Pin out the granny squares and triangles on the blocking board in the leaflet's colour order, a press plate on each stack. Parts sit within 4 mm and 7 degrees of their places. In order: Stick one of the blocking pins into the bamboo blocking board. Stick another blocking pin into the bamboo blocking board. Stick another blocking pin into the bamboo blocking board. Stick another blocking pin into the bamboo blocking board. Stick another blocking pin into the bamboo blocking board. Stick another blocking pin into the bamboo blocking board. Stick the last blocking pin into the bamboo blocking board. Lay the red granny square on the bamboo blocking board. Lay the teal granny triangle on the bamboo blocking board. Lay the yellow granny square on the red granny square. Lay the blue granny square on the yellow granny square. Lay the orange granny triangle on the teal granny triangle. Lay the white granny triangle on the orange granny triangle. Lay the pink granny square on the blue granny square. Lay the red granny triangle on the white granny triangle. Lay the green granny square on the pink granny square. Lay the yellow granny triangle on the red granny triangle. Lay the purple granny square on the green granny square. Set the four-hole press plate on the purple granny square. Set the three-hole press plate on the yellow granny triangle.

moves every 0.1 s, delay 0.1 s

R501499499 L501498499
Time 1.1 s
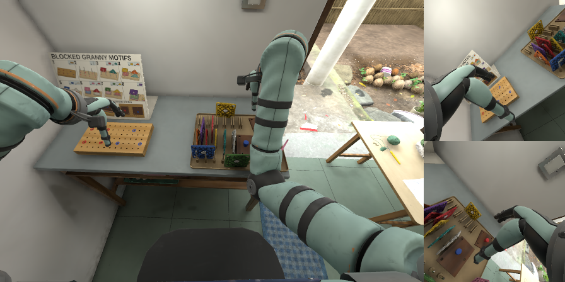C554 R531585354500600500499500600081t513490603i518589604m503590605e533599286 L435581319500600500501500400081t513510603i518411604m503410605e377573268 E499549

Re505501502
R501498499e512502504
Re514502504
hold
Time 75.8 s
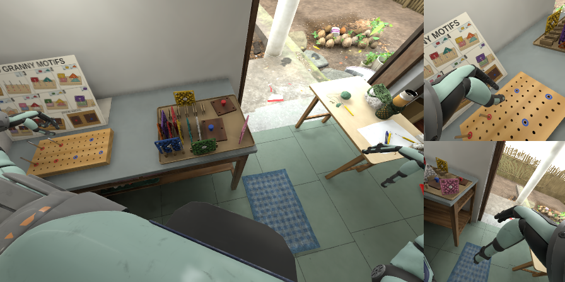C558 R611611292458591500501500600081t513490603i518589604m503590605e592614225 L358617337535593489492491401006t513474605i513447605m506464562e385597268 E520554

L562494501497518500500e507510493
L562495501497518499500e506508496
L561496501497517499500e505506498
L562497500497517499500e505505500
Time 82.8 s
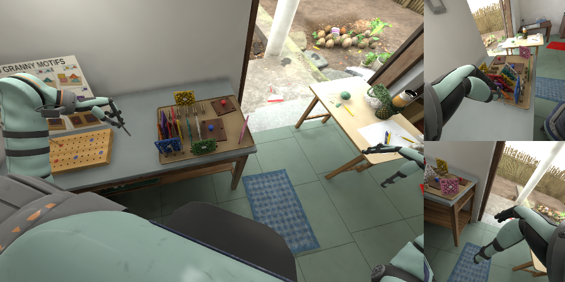C558 R611611292457590500501500600081t513490603i518589604m503590605e592614225 L418599327540589478450501413000t513468605i513454606m506463556e388602257 E520554

L439501492500481501500e496497480
L439502491499482501500e497497485
L440503491499481501500
L440505492500481501500
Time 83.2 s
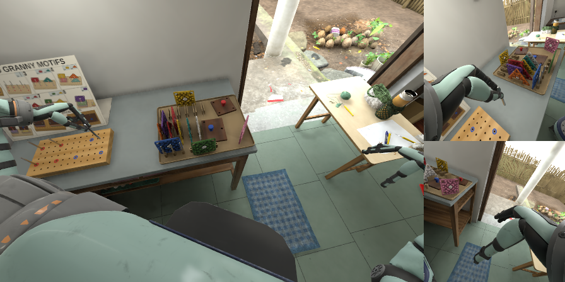C558 R611611293457591500501500600081t513490603i518589604m503590605e592614225 L395599325544589488473500404000t513468605i513454606m506464556e387601252 E520554

L440506491500481501500e499500498
L440507491500480501500e500501503
L442509491500480501500e500500505
L443511491500480501500e500499508
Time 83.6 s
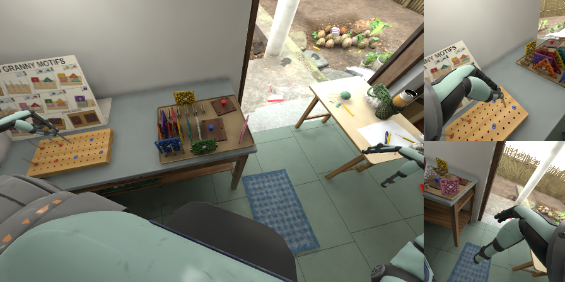C558 R611611292458591500501500600081t513490603i518589604m503590605e592614225 L365603322546589503506501400000t513468605i513454606m506464556e386600251 E520554

L445515491500479501500e501501511
L449518492499479502500e502502512
L460520493499480502500e505505510
L472521494499483502500e508508507
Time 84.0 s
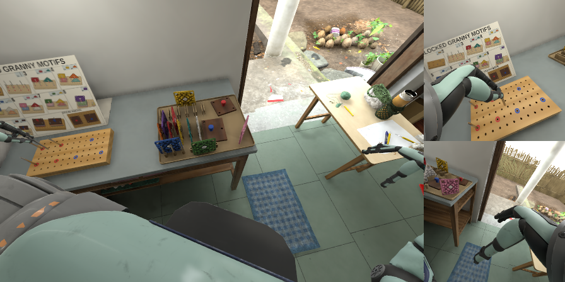C558 R611611293458591500501500600081t513490603i518589604m503590605e593614225 L342610320544588517535500407000t513468605i513454606m506464556e387601256 E520554

L485520496500488501500e509509504
L494517497500493501500e509509502
L498510498t501493498i501507498
L500503498
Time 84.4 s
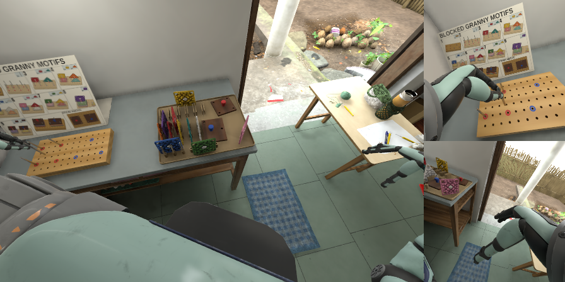C558 R611611292458591500501500600081t513490603i518589604m503590605e593614225 L336618319540589523549500413000t513468605i513454606m506464556e389603257 E520554

Lm500500501
hold
hold
hold
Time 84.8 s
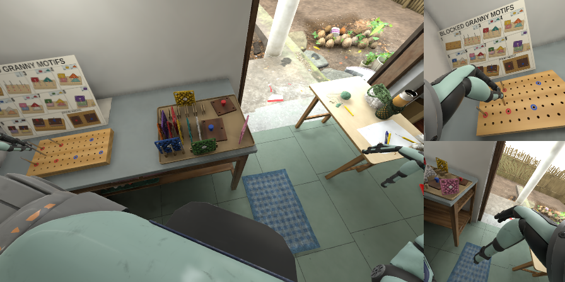C558 R611611292458591500501500600081t513490603i518589604m503590605e593614225 L336619319540589523549500413000t513468605i513454606m506464557e390604257 E520554

hold
L501498499
L502498499
hold
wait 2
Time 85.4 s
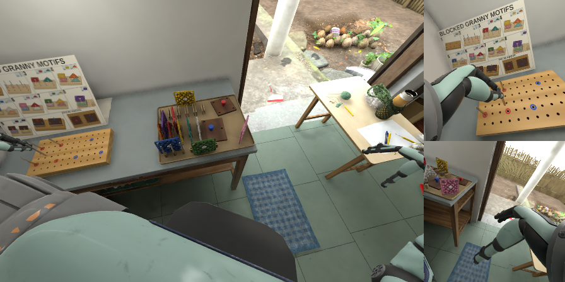C558 R611611292458591500501500600081t513490603i518589604m503590605e593614225 L336618319539589523549500413000t513468605i513454606m506464557e390604257 E520554

L501510498
L502521497
L502519497
L501512498
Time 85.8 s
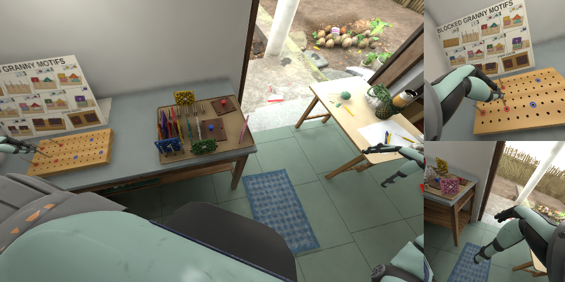C558 R611611292458591500501500600081t513490603i518589604m503590605e593614225 L337625319540589523549500413000t513468605i513454606m506464557e392606257 E520554

L500508500
L500506501
L500503500
L500501500
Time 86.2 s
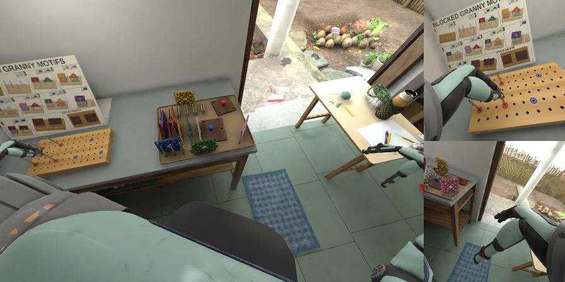C558 R611611292458591500501500600081t513490603i518589604m503590605e593614225 L337629319540589523549500413000t513468605i513454606m506464557e393607258 E520554

L500500500
L500499499
hold
hold
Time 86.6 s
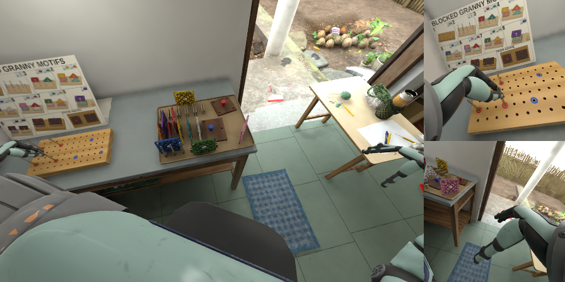C558 R611611292458591500501500600081t513490603i518589604m503590605e593614225 L336630319540589523549500413000t513468605i513454606m506464557e393607258 E520554

hold
L500502499
L500506500
L500507500
